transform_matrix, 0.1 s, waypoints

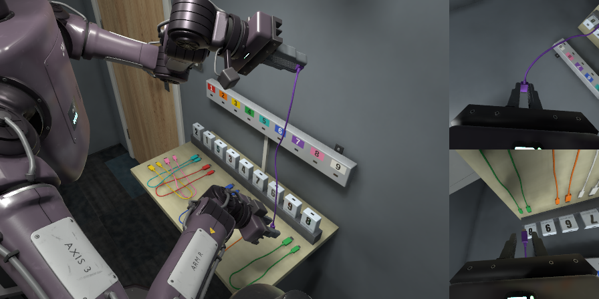R 521 -133 138, 70 8 -71, -11 99 1, 32. L 551 -76 549, 91 -2 -42, -33 57 -75, 15. Base. Camera 283 -579 796, 20 75 -63, 97 -25 0
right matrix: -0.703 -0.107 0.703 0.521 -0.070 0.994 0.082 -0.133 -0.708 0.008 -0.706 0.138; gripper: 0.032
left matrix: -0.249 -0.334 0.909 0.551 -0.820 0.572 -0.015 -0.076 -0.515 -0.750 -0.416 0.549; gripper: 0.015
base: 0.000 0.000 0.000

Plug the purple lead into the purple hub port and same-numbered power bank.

right matrix: -0.702 -0.105 0.704 0.520 -0.069 0.994 0.080 -0.133 -0.709 0.008 -0.705 0.138; gripper: 0.000
left matrix: -0.251 -0.335 0.908 0.551 -0.817 0.576 -0.013 -0.076 -0.519 -0.745 -0.418 0.549; gripper: 0.000
